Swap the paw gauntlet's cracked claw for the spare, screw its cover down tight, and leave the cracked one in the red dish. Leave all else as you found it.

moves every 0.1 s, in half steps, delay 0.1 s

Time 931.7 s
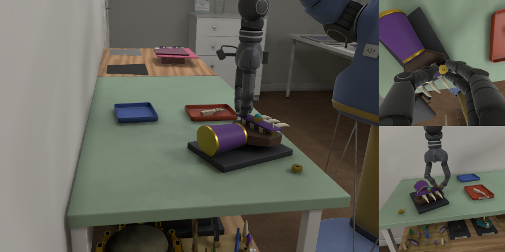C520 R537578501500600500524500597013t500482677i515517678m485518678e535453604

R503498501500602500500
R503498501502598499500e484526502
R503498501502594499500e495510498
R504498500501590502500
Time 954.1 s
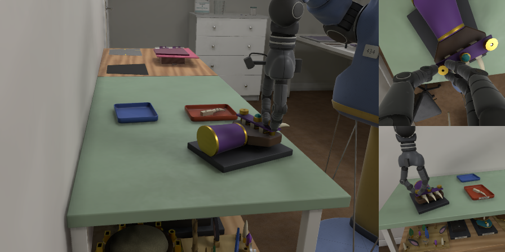C520 R552578476500600500523500597013t500481676i515515678m485518678e544452580

R504498498500600500500e474536500
R504496498500590500500
R504496498500588500500e488516498
R504498498500592500500
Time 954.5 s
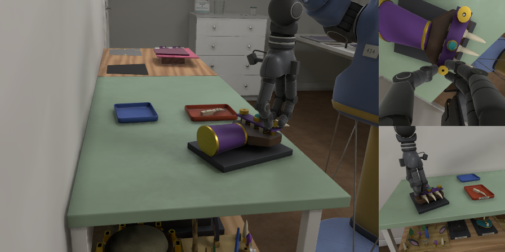C520 R552578476500600500580500560013t500481676i515516678m485518678e540457580

R504496498501598502500e483526500
R504496498501600502500
R504496498500602500500e481532501
R504498498498600501500
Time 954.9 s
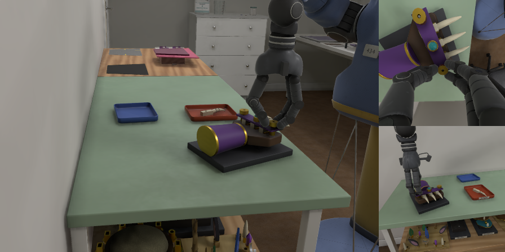C520 R552578477500600500600500490013t500481676i515515678m485517678e536463581

R504496498499600503500
R504496498501600502500e484532498
R504496498500598500500
R504496498500598500500e485528500
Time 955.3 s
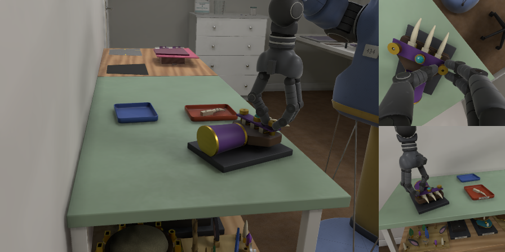C520 R552578477500600500567500426013t500480676i515515678m485517678e532470582

R504496498500596500500
R504496498501596502500
R504498498501592502500e490524497
R504496498501588502500e504492500
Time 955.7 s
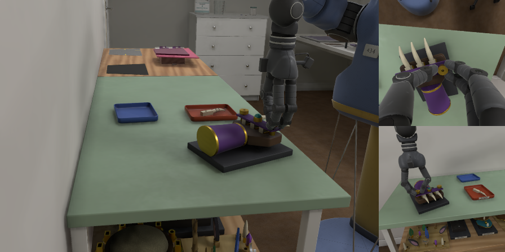C520 R553578477500600500503500400013t500480676i515515678m485517678e530475581

R504496498500592500500e506488500
R504496498498594501500
R502496499498570501500
R502496499500530500500
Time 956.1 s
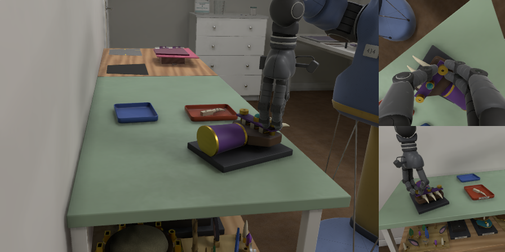C520 R553578477500600499444500417013t500480676i515515678m485517678e529475582

hold
hold
R502496499501488502500t500506498i500498499m500495498e514474497
R501496502501472502500t500501500i500499500m500499500e523454499
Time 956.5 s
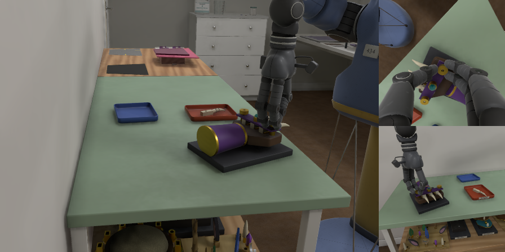C520 R553578477500600500444500417013t500480676i515515678m485517678e530473582

R501496502500442500500t500499500i500501500m500501500e522456500
R501496502500416500500t500498500i500502500m500503500
R498496501500404500500t500497500i500503500m500503500e514472498
R500496500500402500500m500503500
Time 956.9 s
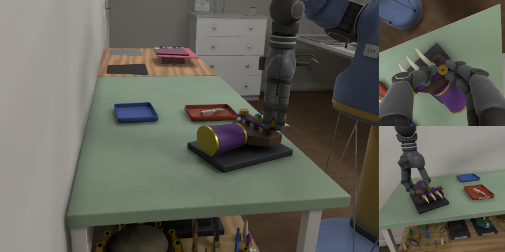C520 R553578477500600500496500400019t500478676i515519678m485520678e534465582

R502496499500402500500i500501499e518474497
R502498499500402500500t500501500
R501496497500404500500t500501500i500502500m500501500e519474494
R499498498500408500500i500503500m500501500
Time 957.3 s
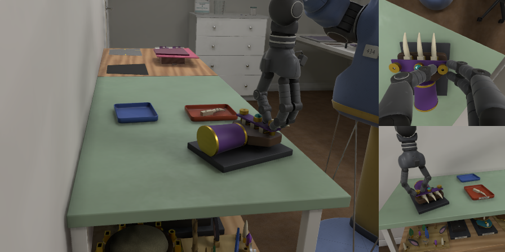C520 R552578477500600500563500422021t500477676i515520677m485521678e539459581

R501498497500412500500t500499500e509488494
R501498497500408500500m500501500
R501498497500402500500
R503498497500400500500t500499500e524474490
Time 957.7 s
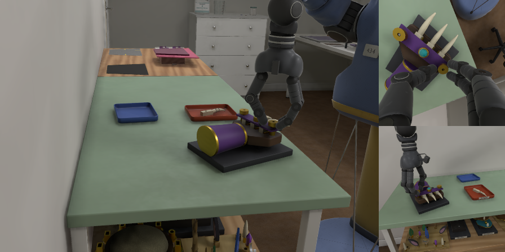C520 R552578477500600500598500480023t500477676i515522678m485522678e541455581

R503496497500398500500
R504496498500398500500
R504496498500396500500e530468490
R503498497500398500500
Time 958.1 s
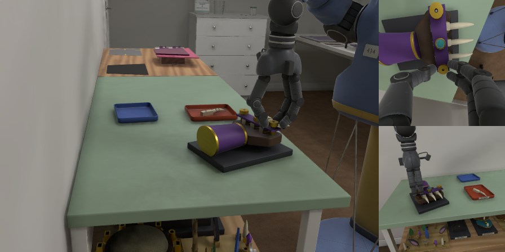C520 R552578476500600500585500553024t500476676i515522678m485523678e548447579

R505496496500398500500
R506498498500398500500e534470488
R504498500500396500500
R504496500500392500500
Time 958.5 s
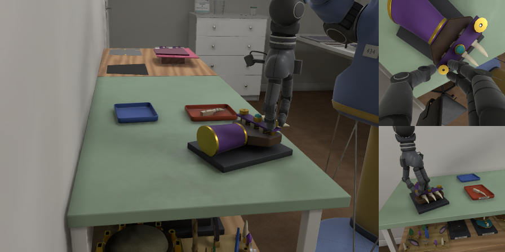C520 R553578476500600500524500597024t500476676i515522678m485523678e556440576

R504496500499392498500e537470485
R506498500499392498500
R506498500500394500500
R504498500500392500500e544474482
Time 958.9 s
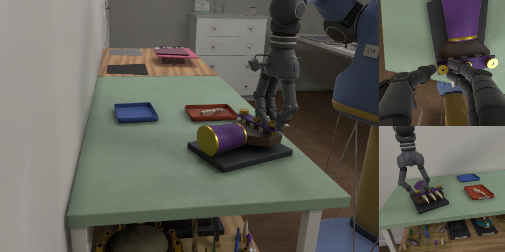C520 R553578476500600500447500585024t500476676i515522678m485523678e565433573

R503496501500394500500
R503498503499392498500
R503498503499394498500e544478480
R503500503500394500500
